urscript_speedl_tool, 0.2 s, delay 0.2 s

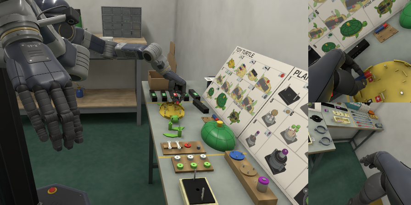R -159 191 351, 0 100 0, 70 0 -71, 96, tips 15 -12 123, 21 106 124, 4 106 125, -13 107 122, -28 104 102. L 113 391 977, 1 99 -10, -100 0 -7, 1, tips 16 -36 124, 16 -59 125, 7 -45 63, -10 -43 56, -22 -42 50. Camera 436, 1 38 92, 100 -3 0

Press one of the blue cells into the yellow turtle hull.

speedl(in_tool([0.000, 0.000, 0.000, 0.00, 0.00, 0.00]), a=5) # right
rq_move(0) # right
set_thumb([0.000, 0.000, 0.000]) # right
set_index([0.000, 0.000, 0.000]) # right
set_middle([0.000, 0.000, 0.000]) # right
set_ring([0.000, 0.000, 0.000]) # right
set_little([0.000, 0.000, 0.000]) # right
speedl(in_tool([-0.004, 0.003, 0.007, -0.02, -0.02, 0.04]), a=5) # left
rq_move(255) # left
set_thumb([0.000, 0.000, 0.000]) # left
set_index([0.000, 0.000, 0.000]) # left
set_middle([0.000, 0.000, 0.000]) # left
set_ring([0.000, 0.000, 0.000]) # left
set_little([0.000, 0.000, 0.000]) # left
